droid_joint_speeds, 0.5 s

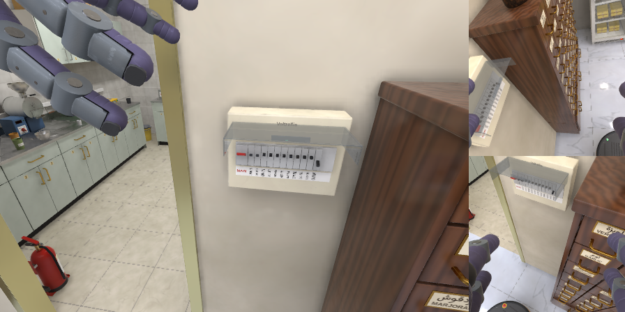R joints 77 111 -12 120 -43 88 -87, 317 -260 1758, 67 39 -64, 53 -85 4, 121, tips 22 -63 185, 22 77 180, -22 77 180, -22 -77 180. L joints 30 103 25 116 -28 77 -129, 337 147 1788, 36 -74 -57, -93 -21 -31, 151, tips 22 88 176, 22 -88 176, -22 -88 176, -22 88 176. Torso joints 932. Camera 139 23 1785, 87 23 -44, 25 -97 0

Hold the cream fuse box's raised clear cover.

[0.00, 0.00, 0.00, 0.00, 0.00, 0.00, 0.00, 1.00, -0.002, 0.137, -0.054, 0.000, -0.058, 0.004, 0.000, -0.065, 0.003, 0.000, 0.065, 0.003, 0.00, 0.00, 0.00, 0.00, 0.00, 0.00, 0.00, 0.00, 0.000, 0.000, 0.000, 0.000, 0.000, 0.000, 0.000, 0.000, 0.000, 0.000, 0.000, 0.000, 0.000]
